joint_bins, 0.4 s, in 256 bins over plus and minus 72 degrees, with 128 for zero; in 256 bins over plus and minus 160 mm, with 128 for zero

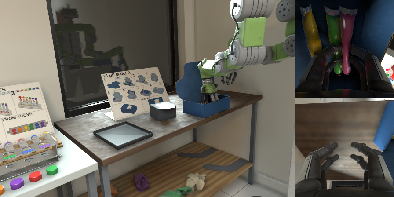R joints 23 -17 78 46 46 -123 -69, 506 -362 136, 16 0 -99, 1 100 0, 31, tips 19 -24 147, 18 23 146, -18 24 147, -18 -23 147. L joints -35 8 53 26 42 -115 72, 452 -83 24, -13 0 -99, -99 1 13, 6, tips 18 12 147, 18 -10 145, -18 -9 146, -18 14 147. Torso joints 712. Base. Camera -330 1006 426, 76 -60 -24, -63 -78 -7

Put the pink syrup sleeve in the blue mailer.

128 128 128 128 128 128 128 64 128 128 128 128 128 128 128 128 128 128 128 128 129 129 133 126 131 123 130 70 128 139 128 128 116 128 128 116 128 128 140 128 128 128 128 128
